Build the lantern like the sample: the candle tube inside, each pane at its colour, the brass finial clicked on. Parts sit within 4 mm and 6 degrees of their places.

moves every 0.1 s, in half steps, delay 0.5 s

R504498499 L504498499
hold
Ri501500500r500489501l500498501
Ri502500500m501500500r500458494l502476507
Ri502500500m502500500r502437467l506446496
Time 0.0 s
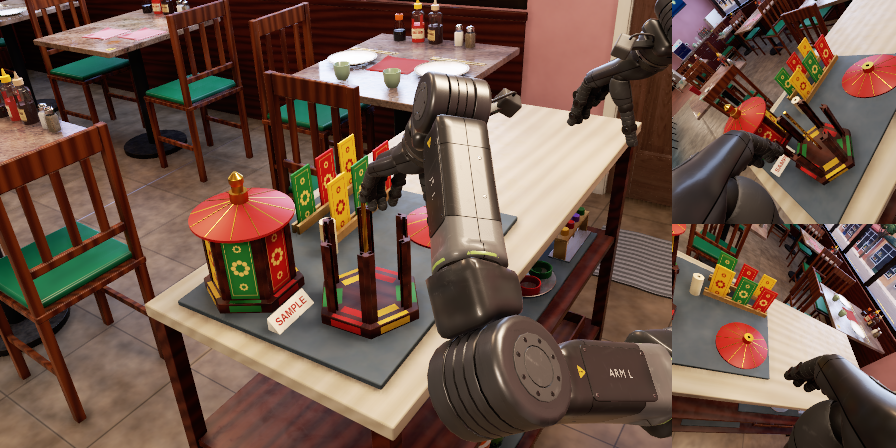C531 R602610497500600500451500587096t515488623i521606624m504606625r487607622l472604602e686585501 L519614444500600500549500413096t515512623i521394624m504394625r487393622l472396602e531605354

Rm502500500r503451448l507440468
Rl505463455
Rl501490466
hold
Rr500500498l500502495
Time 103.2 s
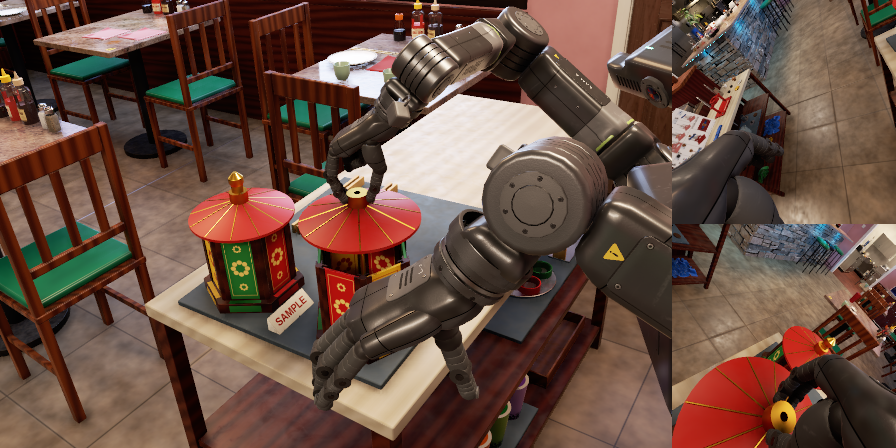C531 R501618470500600501403500526024t515528624i523566625m505568625r490543556l478542551e571581528 L508602352500600500599500483096t515512623i521394624m504394625r487393622l472396602e591585307

R503528501e495510504
R503512501
hold
hold
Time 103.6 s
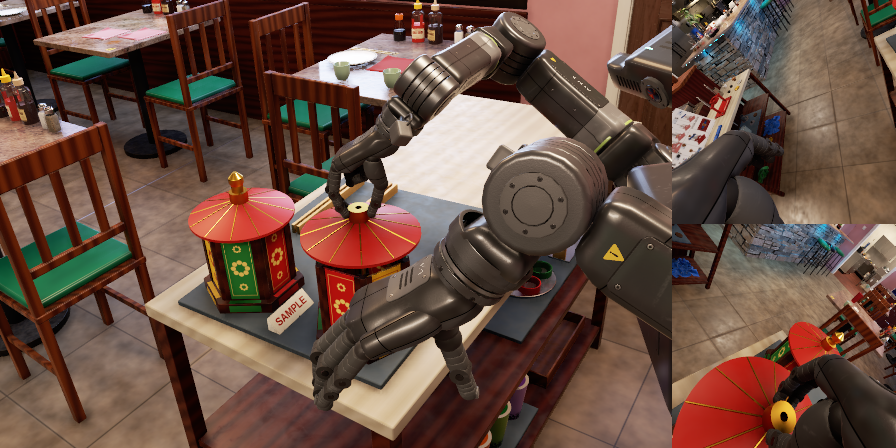C531 R501627471499600501403499525024t515528624i523566625m505568625r490543556l478542551e570583530 L508602352500600500599500483096t515512623i521394624m504394625r487393622l472396602e591585307

hold
Rt500513496i499494498m501492497
R503496501t499500500i500499500m500499500
Rt500499500i500501500m500501500
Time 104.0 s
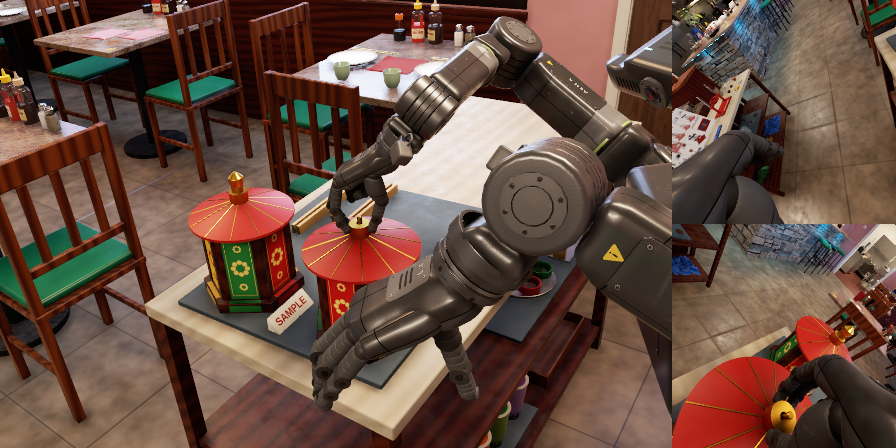C531 R501632471499600501403499525024t515528624i523566625m505568625r490543556l478542551e570585531 L508602351500600500599500483096t515512623i521394624m504394625r487393622l472396602e591586307

R503496501t500499500i500502500m499502500
Rt500499500i500503500m500502500
R503492503t500498500i500503500m500502500
R503474503t500492500i500507500m500506500r500498504l500499503
R502454506t500493500i500505500r500499503
R498454526500494500500t500496500m501503499r500498507l501498506
R493472553500486500500r500499504l500499503
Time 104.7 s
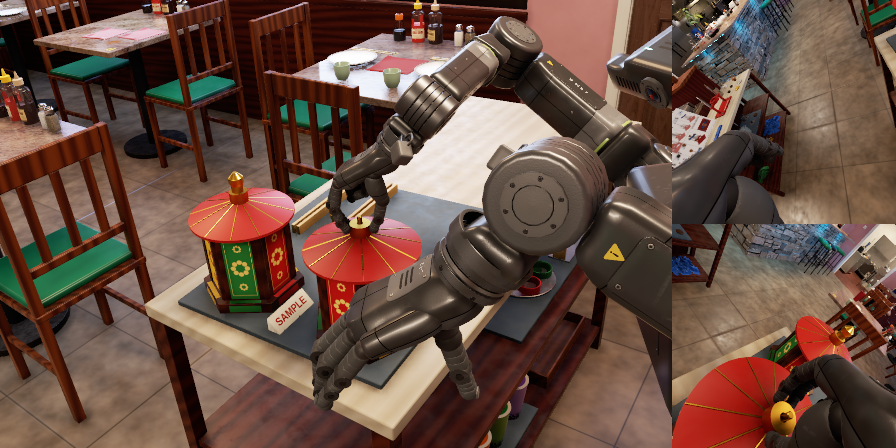C531 R501632470499600501403499525029t515525624i523568625m505570626r490543556l478542551e570585531 L508602352500600500599500483096t515512623i521394624m504394625r487393622l472396602e591585307

R488506582500480500500m501500500r500500504l500500503e531532561
R484532601500476500500r500500502l500500502e538548574
R484550609500474500500r500500502e540560575
R484552609500472500500r500500502l501500501e540564569
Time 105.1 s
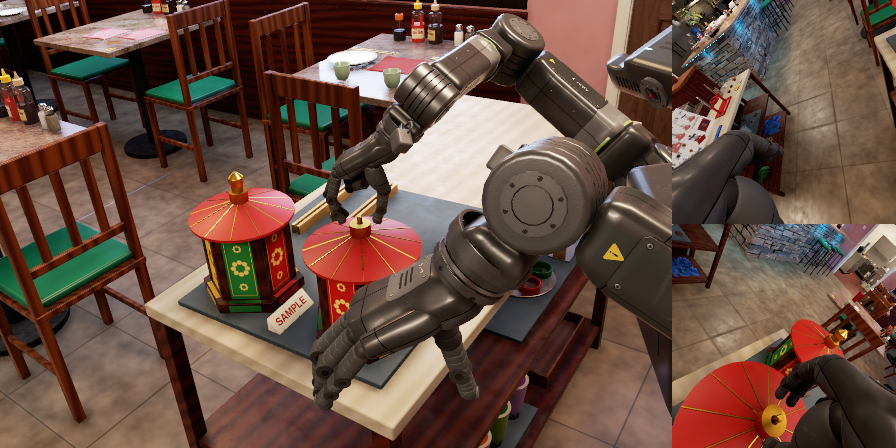C531 R501627471499600501403499525041t515519624i524575625m505575626r490542559l478541553e570584530 L508602352500600500599500483096t515512623i521394624m504394625r487393622l472396602e591585307

R485552606500472500500r500500501l501500501e540564560
R484550607500472500500r500499501e539560552
R485552606500472500500r500499501e536554543
R485552606500472500500l500499501e531548534
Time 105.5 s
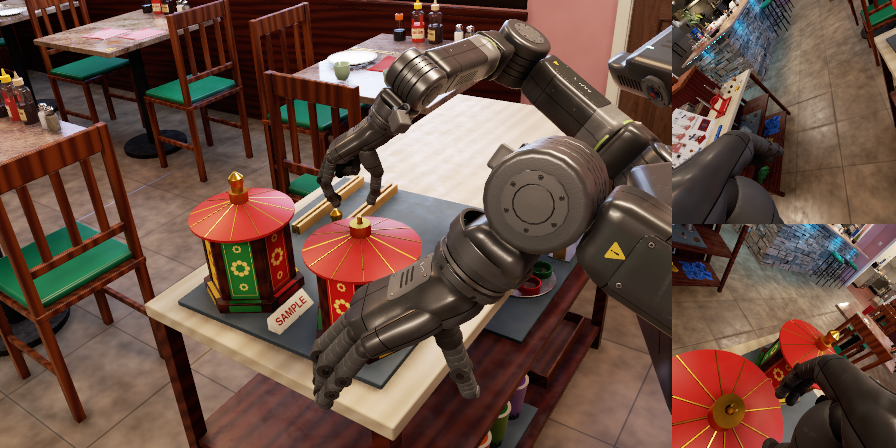C531 R499627484499600501401499514042t515518624i524575625m506576625r490541564l478540557e576589540 L508602352500600500599500483096t515512623i521394624m504394625r487393622l472396602e591585307

R484552607500472500500
R483552605500474500500
R484552607500474500500
R484552607501472502500
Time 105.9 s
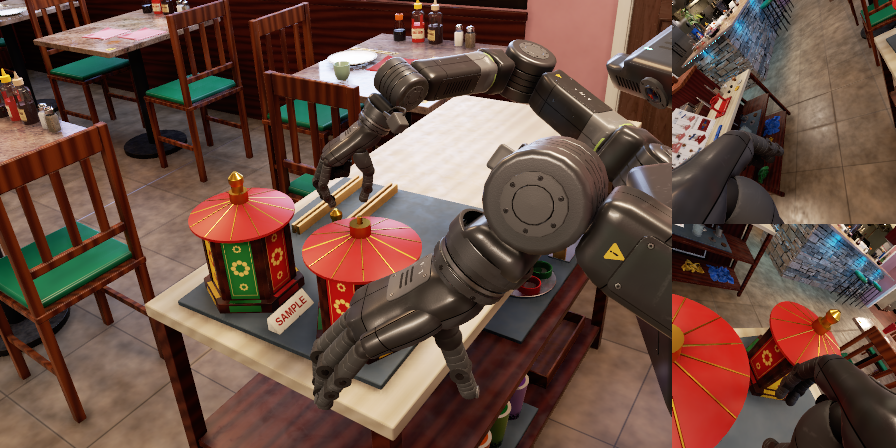C531 R495639508500600500400500493042t515518624i524575625m506575625r490541566l479540559e583601552 L508602352500600500599500483096t515512623i521394624m504394625r487393622l472396602e591586307

R485550604501472502500
R485550604500472500500
R485550600500474500500e468524488
R485550587501476502500
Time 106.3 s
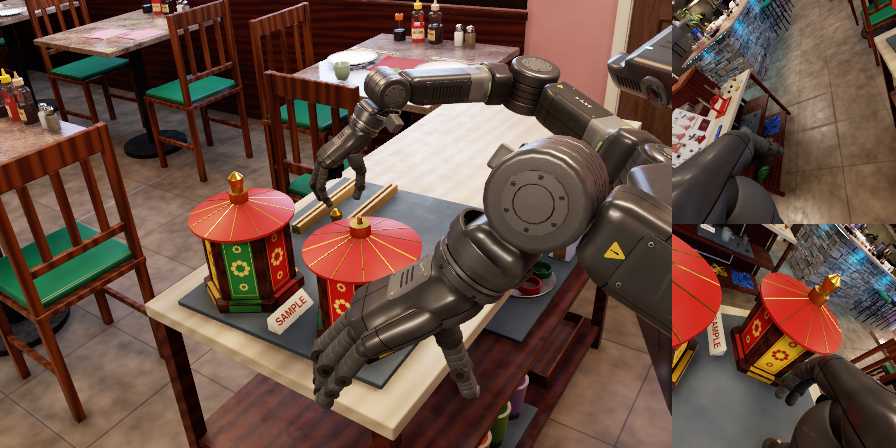C531 R492648525500600500403500477042t515518624i524575625m506575625r490540566l478539560e588611558 L508602352500600500599500483096t515512623i521394624m504394625r487393622l472396602e591585307

R490546569503482501500
R493542549503486501500
R499526528
hold
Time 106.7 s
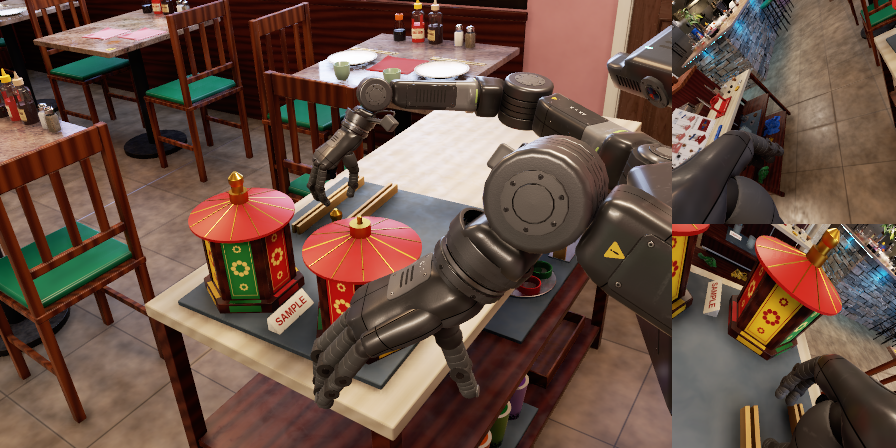C531 R489660549501600499410500457042t515518624i524575625m506575625r490540566l478539560e587619559 L508602352500600500599500483096t515512623i521394624m504394625r487393622l472396602e591585307

hold
R502496499500500500500
hold
hold
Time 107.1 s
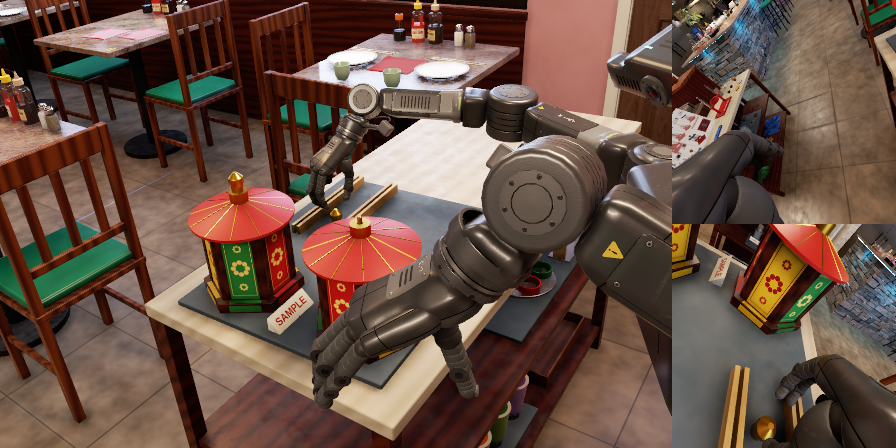C531 R487669562500600500415500447042t515518624i524575625m506575625r490540566l478539560e580623555 L508602352500600500599500483096t515512623i521394624m504394625r487393622l472396602e591585307

hold
hold
R502496499
R501494497
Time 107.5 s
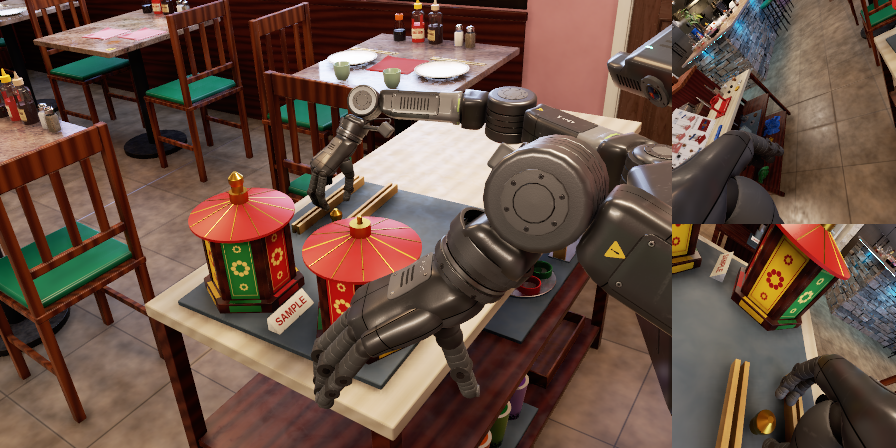C531 R487670562500600500415500447042t515518624i524575625m506575625r490540566l478539560e579624555 L508602352500600500599500483096t515512623i521394624m504394625r487393622l472396602e591585307

hold
hold
hold
R502512499t500502500i500498500m500497500
R501528497t501503500i500499500m500498499
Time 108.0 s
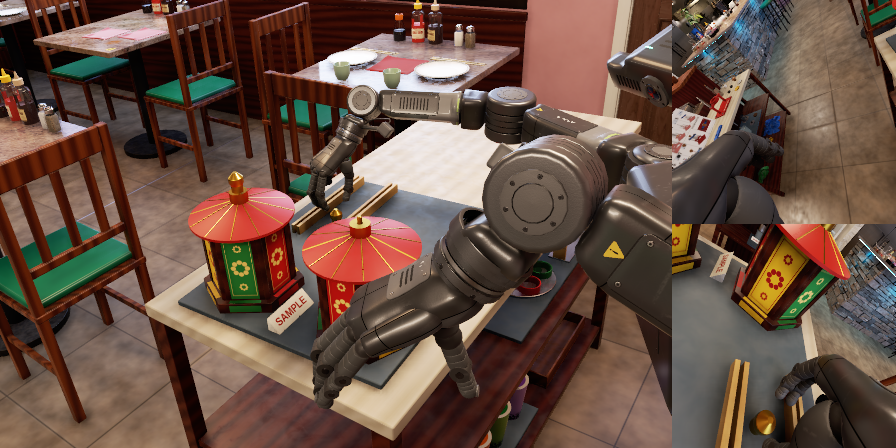C531 R487670562500600500415500447042t515518624i524575625m506575625r490540566l478539560e579624555 L508602352500600500599500483096t515512623i521394624m504394625r487393622l472396602e591585307

R502540499t501512498i500495499m500494498r500500498l501501498
R502536499t500501500i500501500m500499500r500501500l501500500
R502522499t500508499i500496500m500495500r500500499l500500499
Rt500497501i500500501m500501501r500500501l500500501
Rt500505499i500498500m500498499r500500499
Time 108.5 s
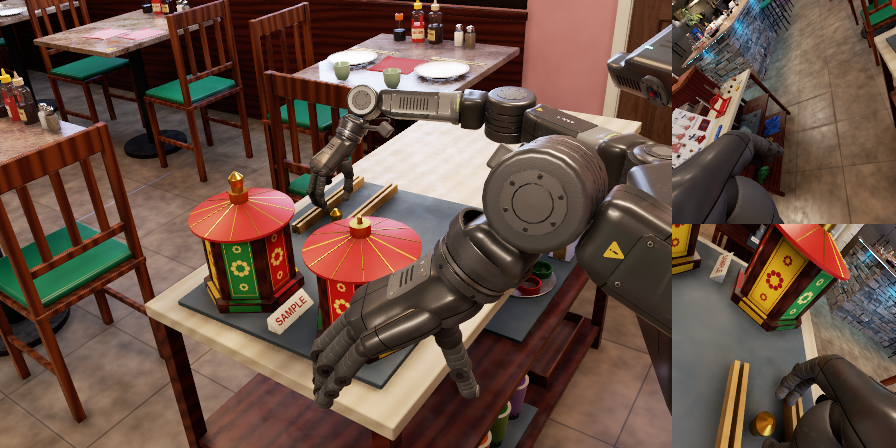C531 R487670562500600500415500447041t515519624i524574625m506575625r490540566l478539560e579624555 L508602352500600500599500483096t515512623i521394624m504394625r487393622l472396602e591585307

Rt500495501i500501501m500502501r500500501
Rt500496501
Rt500502501i500495500m500496501
R502496499i500493500
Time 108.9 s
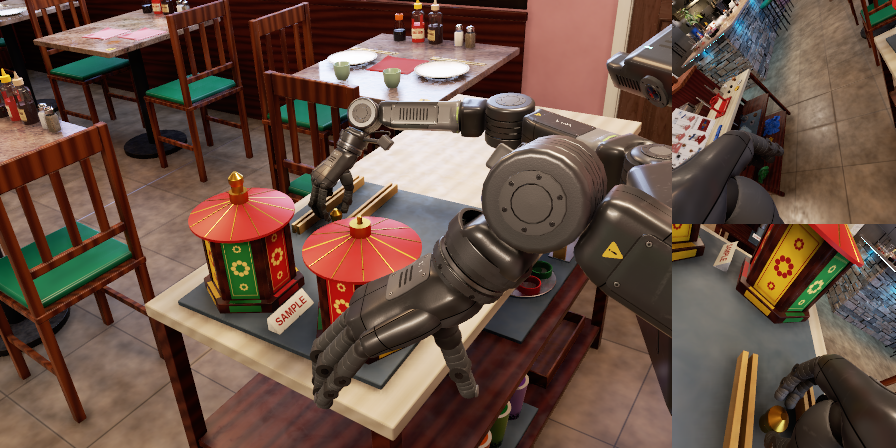C531 R487677562500600500415500447031t515525624i524572625m506571625r490540565l479539559e579628555 L508602352500600500599500483096t515512623i521394624m504394625r487393622l472396602e591585307

Rt500506500i500493500m500494500
Rt500502499i500499499m500499499
R502496499t500509497i499497498m500497498r500500498l500500499
Rt501516495i499493497m499494497r500500497l500500497
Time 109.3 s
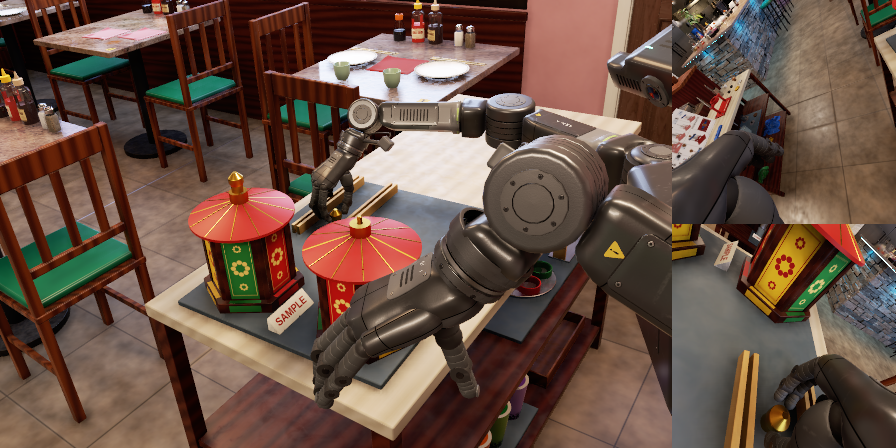C531 R487678562500600500415500447031t515525624i524571626m506571625r490540566l479539559e579628555 L508602352500600500599500483096t515512623i521394624m504394625r487393622l472396602e591585307

Rt502519495i499491498m499491497r500500497l501500497
Rt502517495r500500497
R502484499i499490497r500500497l501501498
R502462499r500500497l500500498
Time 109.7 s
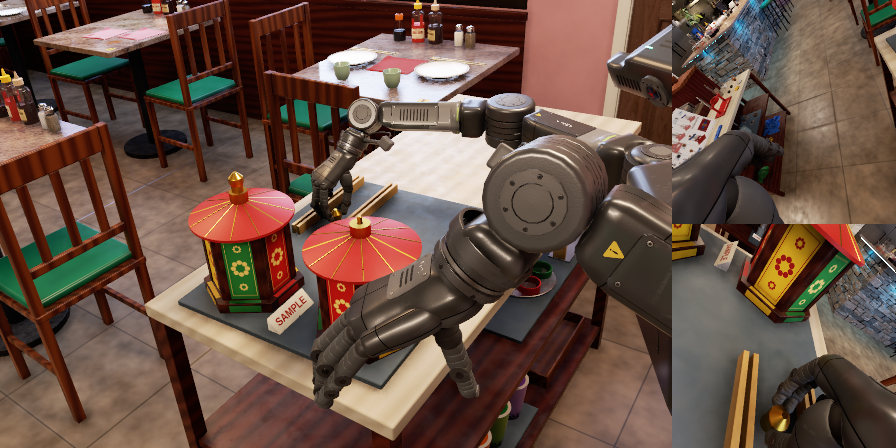C531 R487677562500600500415500447023t515527625i524565626m506566626r490540566l479539559e579628555 L508602352500600500599500483096t515512623i521394624m504394625r487393622l472396602e591585307

R502442489r500500497l500500498
R505430471500504500500r500500497l500500498e513464506
R511426446500508500500
R515426421500514500500r500501498l500501498
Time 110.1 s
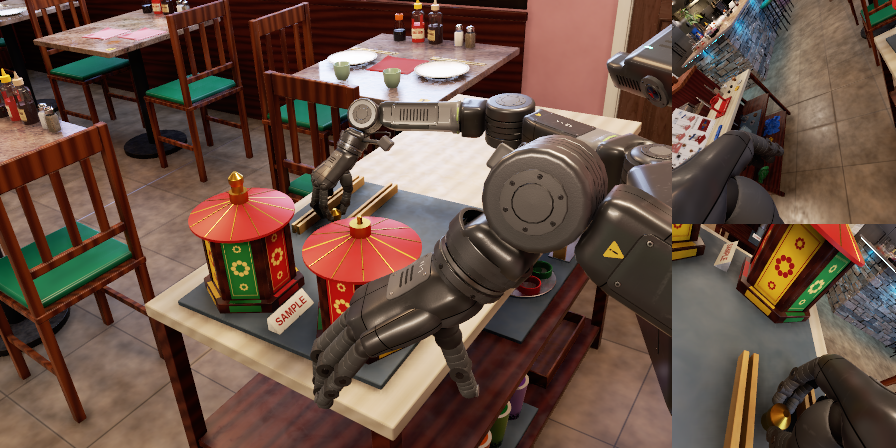C531 R487677562500600500415500447020t515530624i524565625m506565625r490540563l479539557e579628555 L508602352500600500599500483096t515512623i521394624m504394625r487393622l472396602e591585307

R520430404500516500500
R520432398500516500500
R520434396500516500500t502517495r499501499l500501499e518460502
R519434394499518498500
